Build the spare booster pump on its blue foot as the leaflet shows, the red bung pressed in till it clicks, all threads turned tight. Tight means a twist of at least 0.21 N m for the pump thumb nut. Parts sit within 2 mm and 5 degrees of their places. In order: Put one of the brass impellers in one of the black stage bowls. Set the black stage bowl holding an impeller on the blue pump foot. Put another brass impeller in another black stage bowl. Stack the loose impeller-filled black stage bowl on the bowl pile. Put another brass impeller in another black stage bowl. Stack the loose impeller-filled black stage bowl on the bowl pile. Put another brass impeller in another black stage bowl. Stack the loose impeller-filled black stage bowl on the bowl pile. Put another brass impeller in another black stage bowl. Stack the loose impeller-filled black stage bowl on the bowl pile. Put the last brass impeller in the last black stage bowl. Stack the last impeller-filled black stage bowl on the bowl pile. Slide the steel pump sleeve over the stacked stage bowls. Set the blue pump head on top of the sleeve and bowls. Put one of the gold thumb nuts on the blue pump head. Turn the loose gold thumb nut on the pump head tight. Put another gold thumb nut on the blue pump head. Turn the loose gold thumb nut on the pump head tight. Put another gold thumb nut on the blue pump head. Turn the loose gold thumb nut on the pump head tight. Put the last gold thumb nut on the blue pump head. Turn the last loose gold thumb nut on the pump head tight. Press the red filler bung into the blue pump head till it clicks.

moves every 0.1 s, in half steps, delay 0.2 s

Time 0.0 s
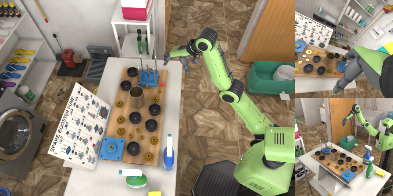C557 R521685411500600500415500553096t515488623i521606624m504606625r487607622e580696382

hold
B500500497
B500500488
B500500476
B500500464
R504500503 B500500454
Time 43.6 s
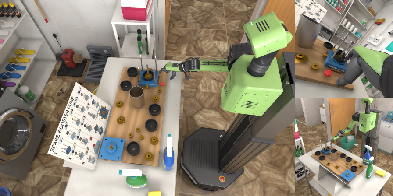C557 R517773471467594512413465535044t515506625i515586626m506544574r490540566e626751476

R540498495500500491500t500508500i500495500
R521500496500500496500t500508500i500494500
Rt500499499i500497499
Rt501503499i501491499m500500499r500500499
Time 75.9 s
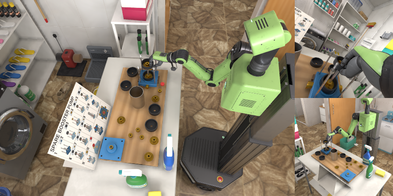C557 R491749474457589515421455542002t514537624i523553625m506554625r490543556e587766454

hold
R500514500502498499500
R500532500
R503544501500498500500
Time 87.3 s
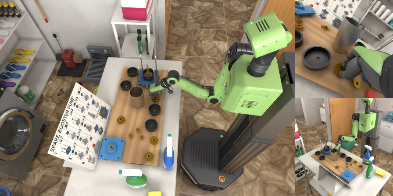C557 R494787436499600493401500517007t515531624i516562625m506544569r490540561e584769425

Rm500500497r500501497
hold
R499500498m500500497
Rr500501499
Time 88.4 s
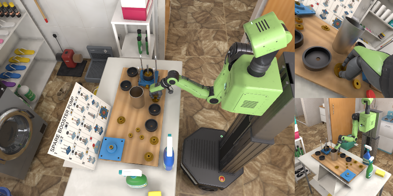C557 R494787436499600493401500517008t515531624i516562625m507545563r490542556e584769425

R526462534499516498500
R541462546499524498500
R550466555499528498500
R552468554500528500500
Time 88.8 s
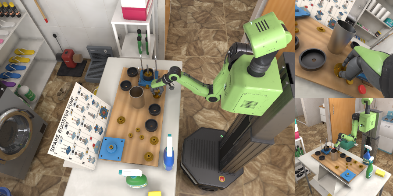C557 R497780441499600493403500525008t515531624i516562625m507545563r490542556e583769428

R549472549500528500500
R540476538500522500500
R529482526501516502500
R516490514
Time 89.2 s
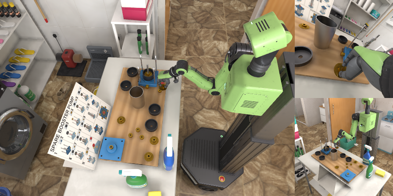C557 R508773451497600493410500545008t515531624i516562625m507545563r490542556e589769440

R507496505502502499500
hold
hold
hold
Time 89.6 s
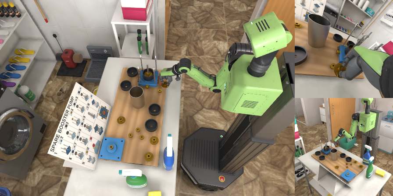C557 R511772454496600494413499549008t515531624i516562625m507545563r490542556e592769444

B500500505
B500500518
B500500535
R496500497 B500500551
B500500561
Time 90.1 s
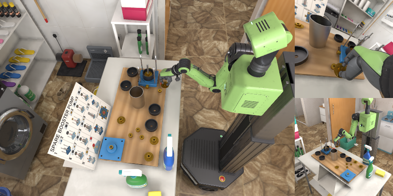C557 R510772452496600494412500547008t515531624i516562625m507545563r490542556e591769444

B500500567
R502498499500500500500 B500500568
B500500564
B500500554
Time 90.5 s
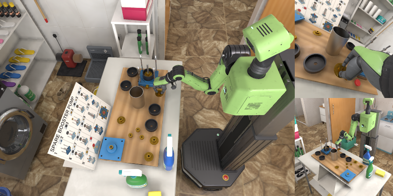C557 R499772434498600494405500531008t515531624i516562625m507545563r490542556e580769440

R500500500 B500500540
B500500524
hold
R501498502
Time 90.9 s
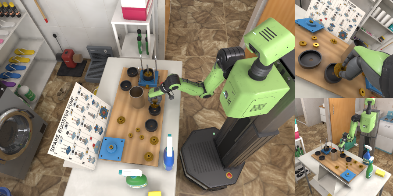C557 R492772415499600493401500515008t515531624i516562625m507545563r490542556e572769435

hold
Rt502510497r500501500
hold
hold
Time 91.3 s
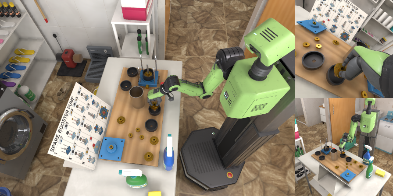C557 R492771414499600493401500514008t515531624i516562625m507545563r490542556e571769434

R500510500
R501522502
R501528502
R501528502
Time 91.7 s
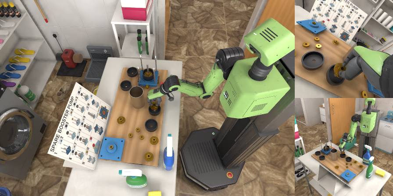C557 R492772414499600493401500514008t516531624i516563625m507545563r490543556e571769434

R501520502
R501510502
R500504500
hold
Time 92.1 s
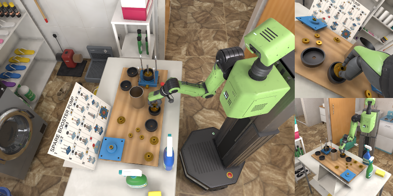C557 R492778414499600493401500514008t516531624i516563625m507545563r490543556e575769435

hold
hold
hold
R499514498500498500500
R499528498
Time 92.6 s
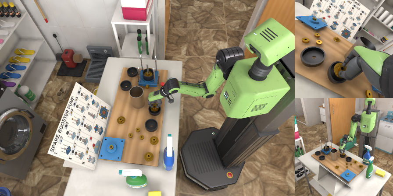C557 R492778414499600493401500514008t516531624i516563625m507545563r490543556e576769435

R502532499500498500500
R502528499
R500518500
R500510500
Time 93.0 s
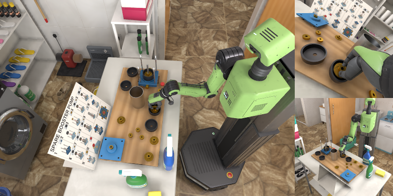C557 R492784414499600493401500512008t516531624i516563625m507545563r490543556e579770435

hold
hold
hold
Rt500505499i500495499
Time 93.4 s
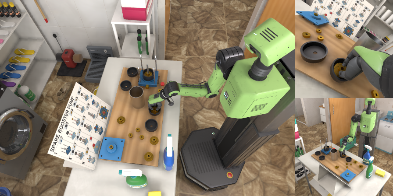C557 R492786414499600493401500512008t516531624i516563625m507545563r490543556e580770436

Rt499500500i500499500
Rt500498500i500501500
Rt500497500i500503500
hold
hold
